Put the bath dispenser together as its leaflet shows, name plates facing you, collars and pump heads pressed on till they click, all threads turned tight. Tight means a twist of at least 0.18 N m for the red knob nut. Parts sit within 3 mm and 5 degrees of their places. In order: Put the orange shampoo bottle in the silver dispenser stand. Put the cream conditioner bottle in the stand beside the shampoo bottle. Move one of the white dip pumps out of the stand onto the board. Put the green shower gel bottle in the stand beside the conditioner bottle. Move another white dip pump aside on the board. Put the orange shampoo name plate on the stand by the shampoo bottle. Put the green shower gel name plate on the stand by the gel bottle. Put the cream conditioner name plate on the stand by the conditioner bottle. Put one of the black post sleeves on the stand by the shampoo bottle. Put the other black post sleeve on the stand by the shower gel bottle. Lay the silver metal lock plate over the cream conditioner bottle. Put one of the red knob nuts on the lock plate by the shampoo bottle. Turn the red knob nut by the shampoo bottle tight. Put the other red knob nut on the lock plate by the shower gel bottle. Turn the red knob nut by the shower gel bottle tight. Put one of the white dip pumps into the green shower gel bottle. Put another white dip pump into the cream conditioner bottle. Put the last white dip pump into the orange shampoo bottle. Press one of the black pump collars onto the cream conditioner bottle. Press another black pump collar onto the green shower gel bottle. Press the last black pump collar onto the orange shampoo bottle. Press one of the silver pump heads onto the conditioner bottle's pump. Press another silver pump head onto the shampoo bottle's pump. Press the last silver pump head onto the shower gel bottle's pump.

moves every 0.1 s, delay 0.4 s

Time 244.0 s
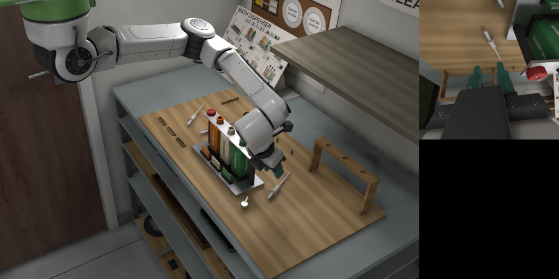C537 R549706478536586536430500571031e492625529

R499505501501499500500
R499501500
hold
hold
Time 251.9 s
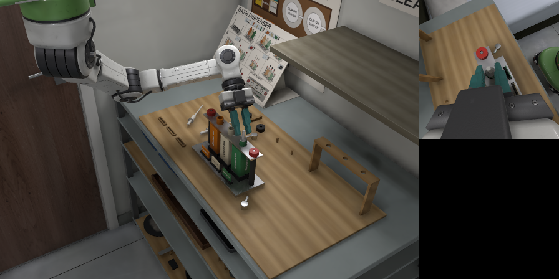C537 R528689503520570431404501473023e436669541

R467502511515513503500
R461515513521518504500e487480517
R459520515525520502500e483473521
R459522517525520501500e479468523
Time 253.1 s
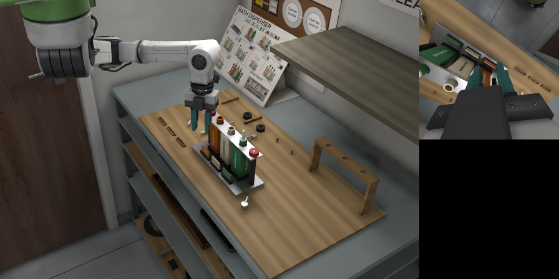C537 R494698520498600492405501530031e421649556

R498520540520520485500
R501521538518520484500
R504522534516518484500
R507522529513515485500
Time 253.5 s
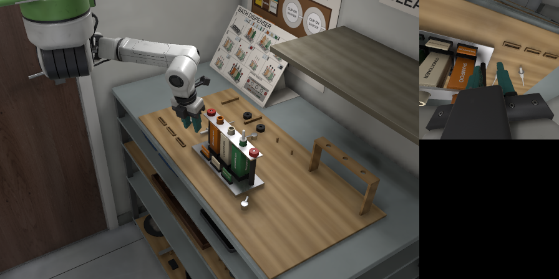C537 R488707536516596522418500557031e406644557

R509519520508510490500
R509515512503505495500
R506509505
hold
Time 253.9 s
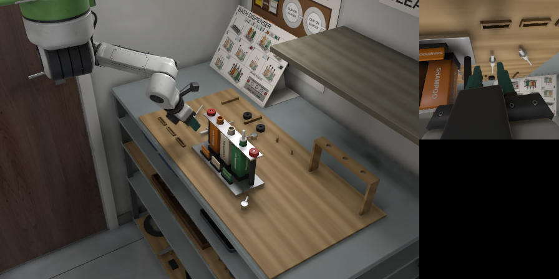C537 R489716551544582537436499577031e388642553

R501500500
hold
hold
R503505503
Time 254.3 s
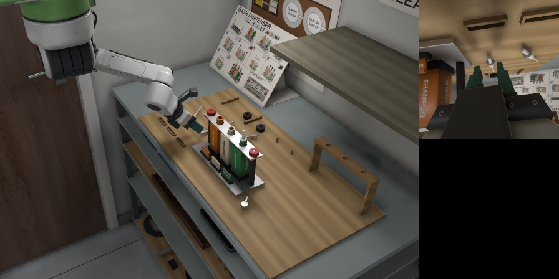C537 R492722556552577538442500581031e386644551

R506511506e506508499
R509516508e510511499
R511516508
R510514506
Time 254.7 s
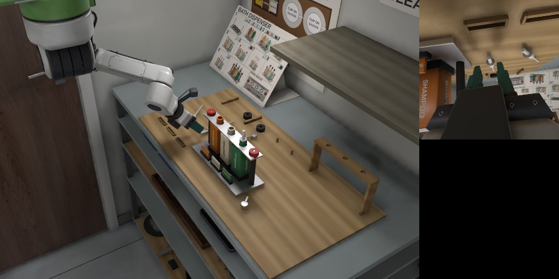C537 R492722556552577538442500581031e386644551

R507510505
R503505503
hold
hold
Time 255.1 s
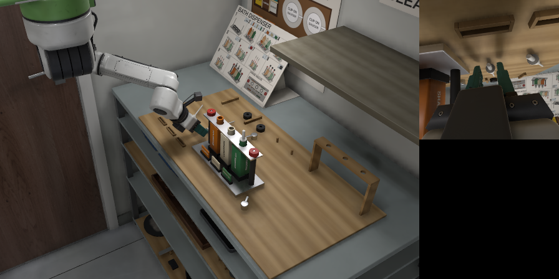C537 R496728559552577538441500581031e390648551

R500500499500500500469
hold
hold
hold
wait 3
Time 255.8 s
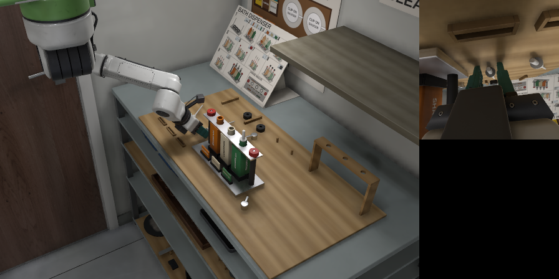C537 R497730560552577538441500581031e393649551

hold
hold
hold
R500493500
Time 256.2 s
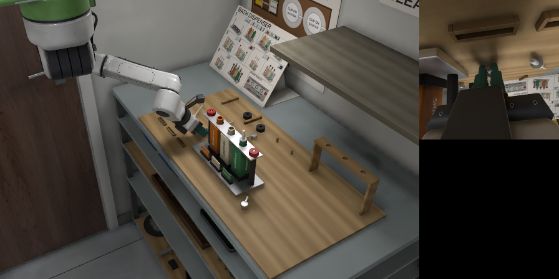C537 R497730560552577538441500581009e393649551

R499487499
R491484495499499501500
R481482490498497503500e485490499
R474474486494492508500e488483503
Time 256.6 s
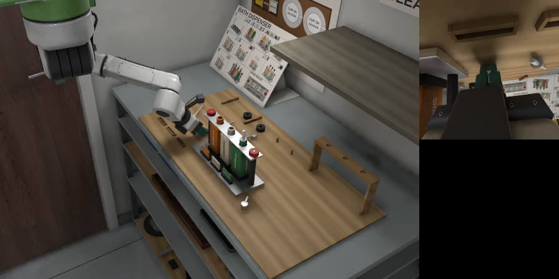C537 R497730560552577538441500581007e393649551

R473464485489487512500e498476509
R479455489486483515500
R487450494485483515500
R494446496483483514500
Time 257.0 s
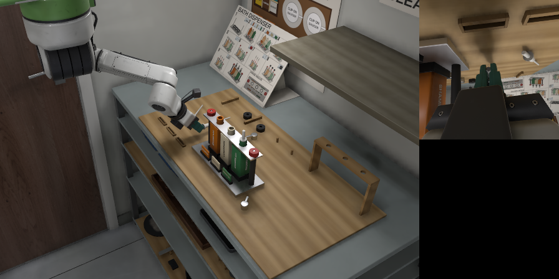C537 R492723557549579537439500579007e389645552

R496445496482482513500
R497444495481482512500
R498444495481483511500
R499443495480483509500e516488505
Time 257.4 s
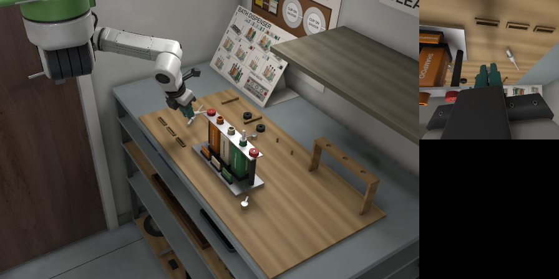C537 R484704553524593529422500563007e391634557

R500443494480483508500e514495504
R503443492479483507500e517497504
R508445488479483506500e522499504
R520453479479482504500e528500504
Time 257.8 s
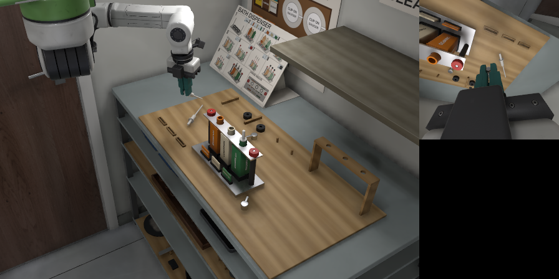C537 R483681551503600506409500542007e399622562

R531464470478483503500e533497504
R541477463478483502500e532497503
R546488461478482500500e530508500
R548496460478482498500e527522497
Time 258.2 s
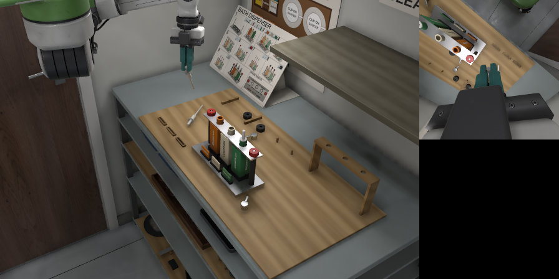C537 R485657547496597476402501518007e406620563

R547500461479483497500e524531494
R543505465482485497500e521537491
R536510471486488497500e517538489
R523514481491493497500e510529491
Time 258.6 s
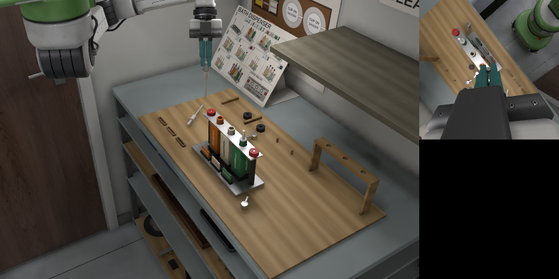C537 R501649532504585448400500493007e418620565

R512515491
R505510497499498499500
hold
hold
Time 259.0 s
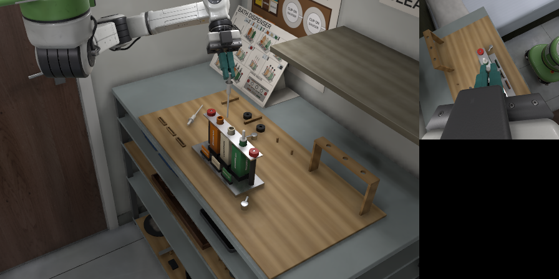C537 R518652519518570431403500475007e428634561

R500500500
hold
R499503500
R499507499
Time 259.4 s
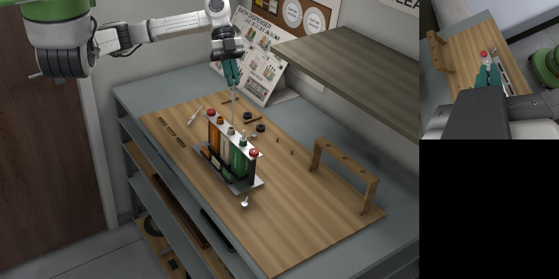C537 R519655518520569430404501472007e428639560

R499511499
R499515500
R499521500
R500530500e497513495
R500538500e496516493
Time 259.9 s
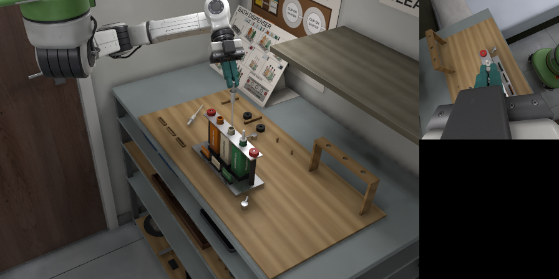C537 R519657517520569430404501472007e428640559

R499542500e496519491
R500541500e497519491
R500538500
R500532500
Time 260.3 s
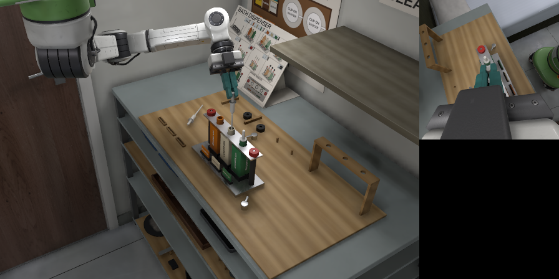C537 R519668518520569430404501473007e427644558

R500523499
R500514500
hold
hold
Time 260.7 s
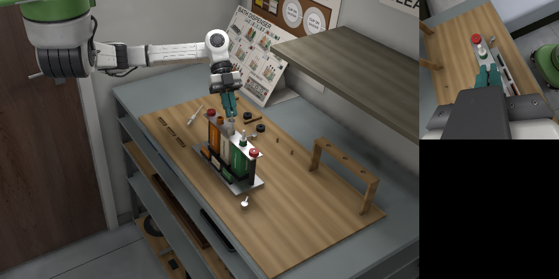C537 R519685518520569430404501472007e425653554

hold
R500500500500501500516
hold
hold
hold
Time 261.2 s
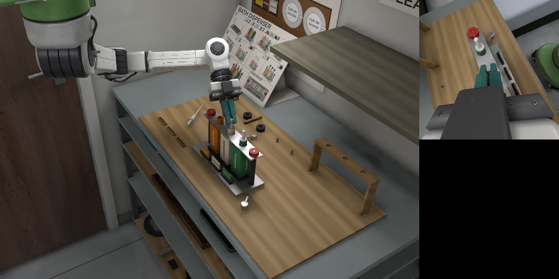C537 R519690518520569430404501472007e425656552

hold
hold
hold
hold
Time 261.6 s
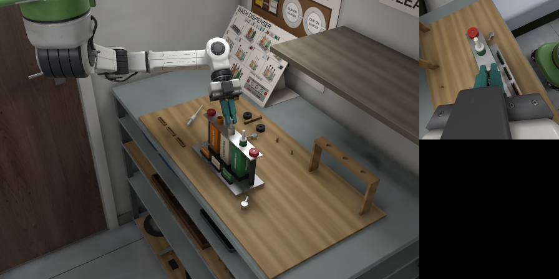C537 R519690518520569430404501473013e425656552

R500495499
R500489499
R500483500
R498480501501500501508e499488507
R492480509504501501500e497481510
R485484520509503502500e494476512
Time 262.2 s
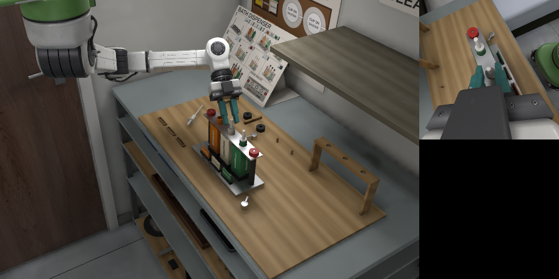C537 R519689517520569430404501473023e425656552

R477496532517507504500e492470514
R471508540524510505500e491466515
R468514545528512505500e488464514
R468515546529512504500e486467511
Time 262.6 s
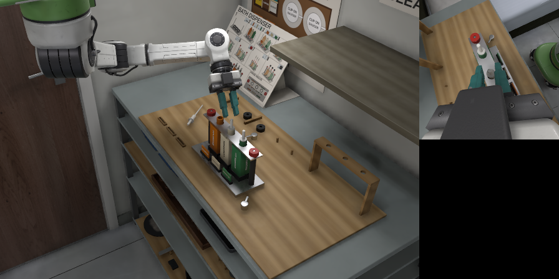C537 R518682519519571432404500474023e425651555

R469515547529512503500e483471508
R470514547529512502500e480473506
R471514547530512500500e476475504
R472515546530512499500
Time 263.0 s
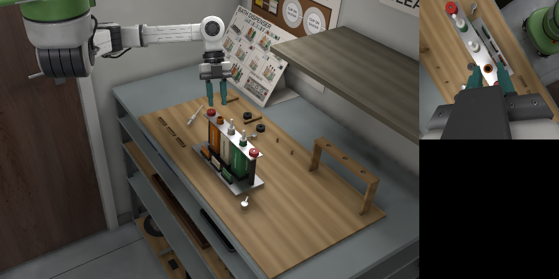C537 R507683534507589456401501486031e421637561

R474519543529511498500
R478525539529511497500
R483534532529512495500
R489539524528512494500
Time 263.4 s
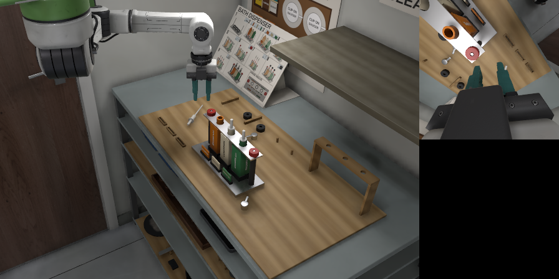C537 R494690554501600496400501504031e412626563

R496539514525510493500
R501536506520508494500
R502529501512505496500
R501522499505502498500
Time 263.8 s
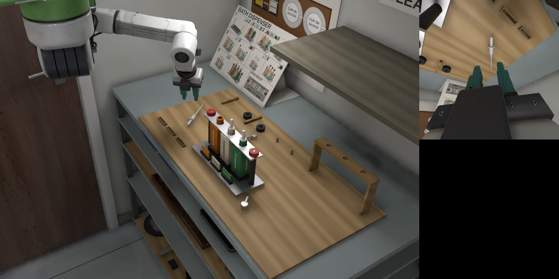C537 R485701571508593537402500521031e401624562

R500512499
hold
hold
hold
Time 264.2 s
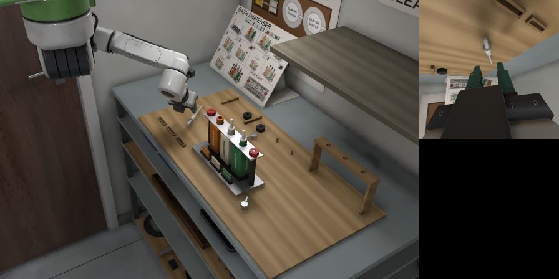C537 R484716575521577560406500533031e399634559

R500507500
R499514500
R499520500
R499521500
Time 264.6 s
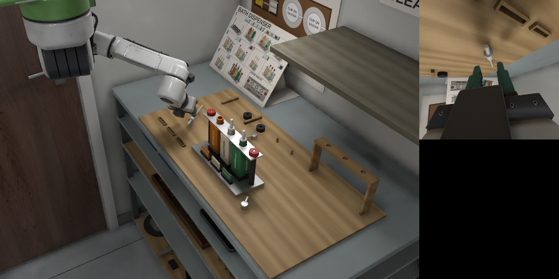C537 R484719575521577561406500533031e399636559

R499519500
R500514500
R500508499
hold
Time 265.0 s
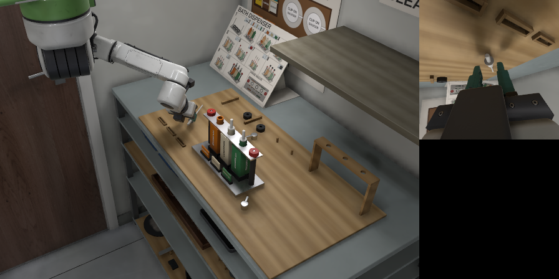C537 R484725575521577561406500533031e400639558

hold
R500499500500500500469
hold
hold
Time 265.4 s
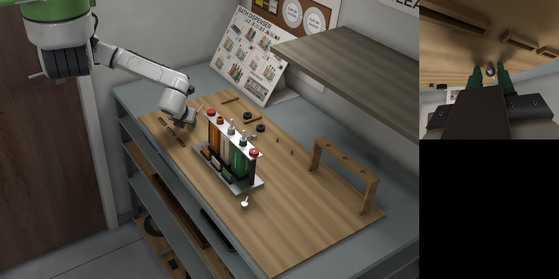C537 R484730575521577561406500533031e401643557

hold
hold
hold
hold
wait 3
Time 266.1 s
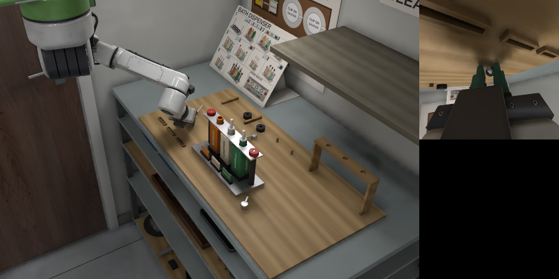C537 R484730575521577561406500533014e401642557

R499494500
R500487500
R504476499498500501500
R509468497494499502500
R517462494485496505500
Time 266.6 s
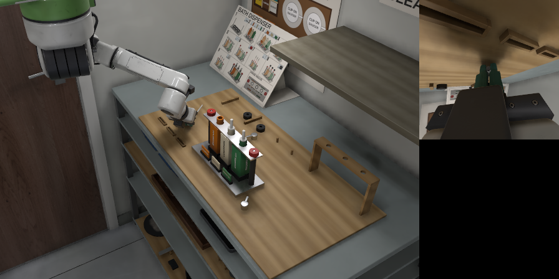C537 R484730575521577561406500533008e401642557

R524459491477494507500
R531457488472493508500
R533456486471493507500
R533455483471493506500
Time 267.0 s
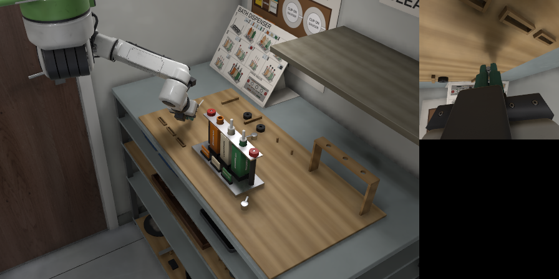C537 R485721575520579558406500533008e402636559

R531454481471493506500
R526452476470493505500
R521451471470493504500
R514451465470493504500
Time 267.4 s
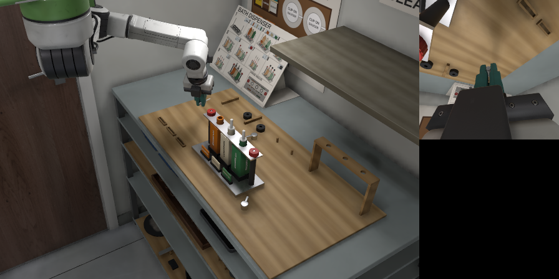C537 R497704570506596527403500524008e414626563

R509451461471493503500
R505452459471493503500e509506498
R502452458471493502500e505509498
R502458459473494501500e502513497
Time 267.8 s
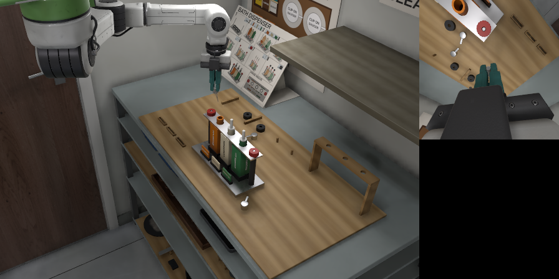C537 R508683560498599485401500514008e426623564

R501466463477495501500e501514497
R501484473485497501500e501514497
R501502483493498500500
hold
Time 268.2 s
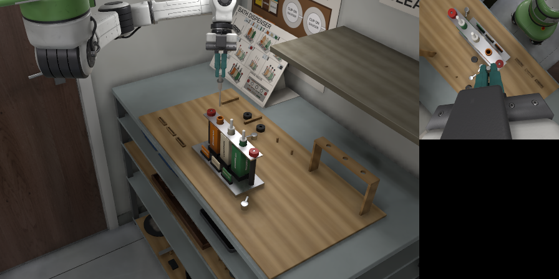C537 R511663544498584446400500504008e431625563

R500503497
hold
hold
hold
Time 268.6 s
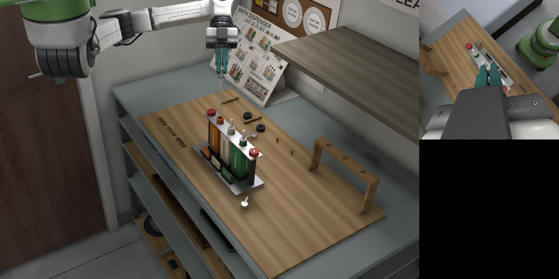C537 R511655532501570428400500499008e431631562

R499505500
R498510500
R498514500
R499517500
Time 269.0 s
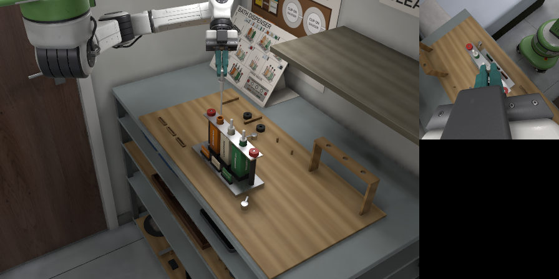C537 R511655532502570428400500498008e430632562

R500526500
R500535500e499515495
R500540500e499517494
R499542500500500500500e499519493
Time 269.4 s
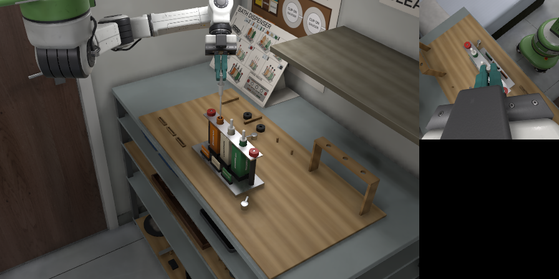C537 R511660532501570428400500498008e430634561

R499541500e500518493
R500536500e501515494
R500527500
R500518500
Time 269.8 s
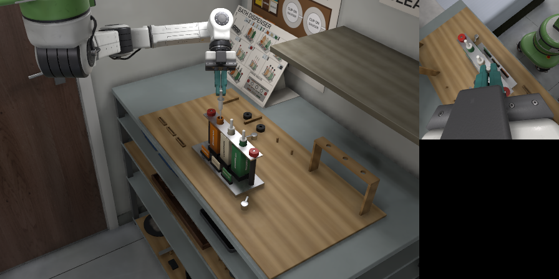C537 R511675532501569428400500498008e429640559

R500509500
hold
hold
R500501500500500500515
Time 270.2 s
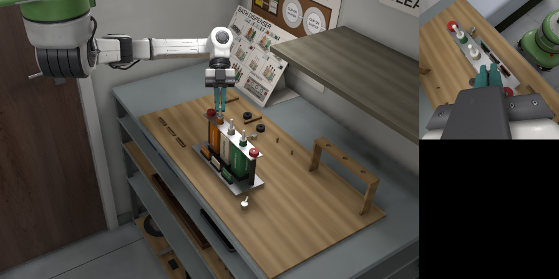C537 R511688532501569428400500498008e429647556

hold
hold
hold
hold
hold
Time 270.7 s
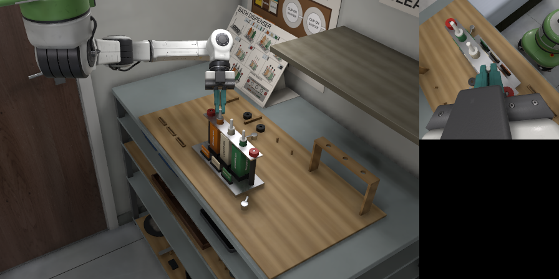C537 R511690532501569428400500498008e429648556

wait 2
R500494500
R500488499
R500483499
R501481501501499500533
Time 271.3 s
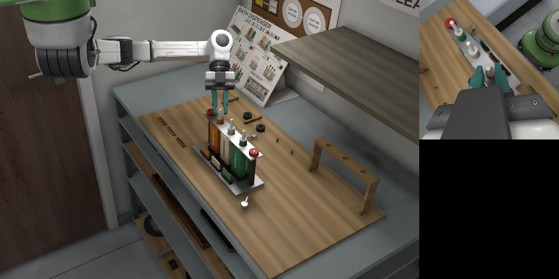C537 R511690532501569428400500498023e429648556

R508484508502495500500
R515491515504490501500e503488505
R523505521507482501500e502491504
R528518526510475502500
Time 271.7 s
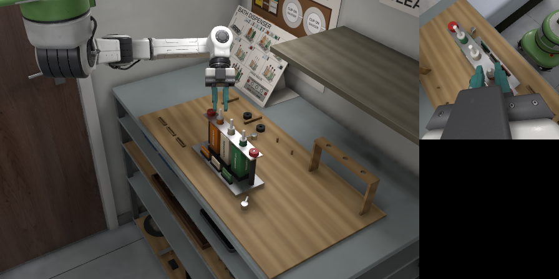C537 R511686532501569428400500498023e429647556

R529526528511472503500
R529528528512472504500
R528528528511471505500
R527527529510471506500e510495500
